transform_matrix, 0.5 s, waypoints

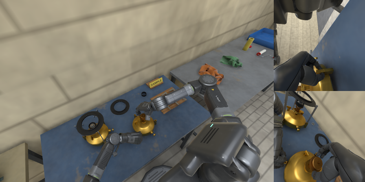R 435 -53 167, 0 -1 -100, 91 41 -1, 48, tips 14 15 125, 24 78 126, 6 78 126, -10 42 60, -22 40 55. L 372 26 49, 38 -60 -71, 81 58 -6, 0, tips 16 -37 124, 16 -58 125, 7 -45 63, -10 -43 56, -22 -41 51. Base. Camera 39 205 939, 59 -33 -74, -54 -84 -5
right matrix: -0.407 0.913 -0.005 0.435 0.913 0.407 -0.010 -0.053 -0.007 -0.008 -1.000 0.167; gripper: 0.048; thumb: 0.014 0.015 0.125; index: 0.024 0.078 0.126; middle: 0.006 0.078 0.126; ring: -0.010 0.042 0.060; little: -0.022 0.040 0.055
left matrix: -0.449 0.811 0.376 0.372 0.548 0.582 -0.601 0.026 -0.706 -0.063 -0.705 0.049; gripper: 0.000; thumb: 0.016 -0.037 0.124; index: 0.016 -0.058 0.125; middle: 0.007 -0.045 0.063; ring: -0.010 -0.043 0.056; little: -0.022 -0.041 0.051
base: 0.000 0.000 0.000

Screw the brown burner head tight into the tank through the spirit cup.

right matrix: -0.948 0.317 -0.003 0.436 0.317 0.948 -0.003 -0.052 0.002 -0.004 -1.000 0.168; thumb: 0.015 0.015 0.125; middle: 0.006 0.078 0.125; ring: -0.010 0.041 0.065; little: -0.021 0.039 0.059
left matrix: -0.448 0.811 0.376 0.372 0.548 0.582 -0.601 0.026 -0.706 -0.063 -0.705 0.049; thumb: 0.016 -0.049 0.120; index: 0.018 -0.047 0.121; little: -0.021 -0.040 0.051
